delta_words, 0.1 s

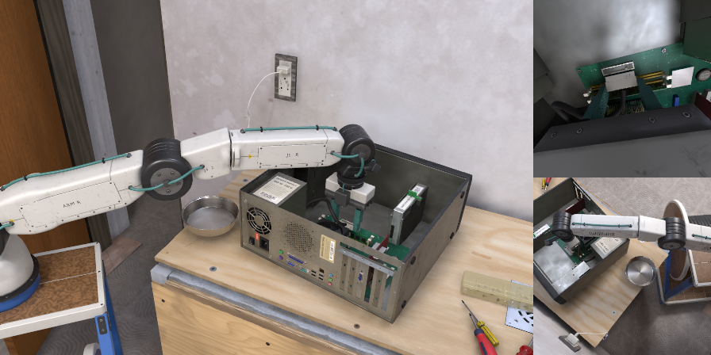R 205 800 1030, -1 100 -1, 80 0 -61, 51. Camera 1725, 0 54 84, 100 0 0

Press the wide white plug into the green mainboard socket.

R down 7 ccw 1 close 10
